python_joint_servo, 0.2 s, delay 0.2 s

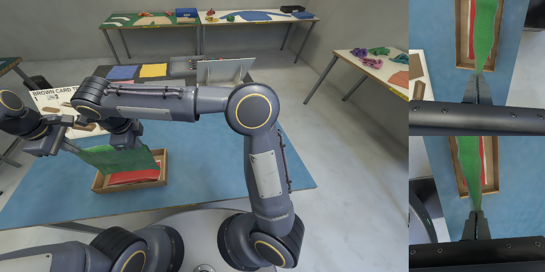R joints -40 49 37 69 -43 88 -12, 365 182 324, 18 -1 -98, 98 -2 18, 2. L joints -25 -7 -38 99 -22 72 -102, 369 389 325, 17 -1 -98, -98 2 -17, 2. Torso joints 508. Base. Camera 47 -7 735, 62 -8 -78, -13 -99 0
right.servo_j([-0.702, 0.855, 0.639, 1.209, -0.755, 1.539, -0.201])
right.gripper.move(0.002)
left.servo_j([-0.441, -0.113, -0.669, 1.730, -0.377, 1.259, -1.782])
left.gripper.move(0.002)
torso.move(0.508)
base.move(0.000, 0.000, 0.000)

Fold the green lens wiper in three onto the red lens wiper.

right.servo_j([-0.719, 0.926, 0.652, 1.191, -0.790, 1.502, -0.177])
right.gripper.move(0.000)
left.servo_j([-0.396, -0.099, -0.737, 1.765, -0.356, 1.179, -1.857])
left.gripper.move(0.005)
